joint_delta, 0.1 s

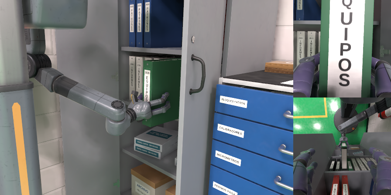R joints 2 141 33 124 -31 82 135, 355 -109 1388, 0 0 -100, 0 100 0, 151, tips 22 -87 176, 22 87 176, -22 87 176, -22 -87 176. L joints -4 6 -64 80 67 73 23, 500 -84 894, 97 3 25, 3 -100 0, 49, tips 21 39 175, 22 -29 176, -22 -29 175, -22 39 175. Torso joints 786. Camera -326 -885 1164, 66 71 -23, 74 -68 1

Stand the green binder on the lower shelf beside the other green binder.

R502499501503501500502500 L540480517461512480517485t500475493i500535485m500535486r500467491
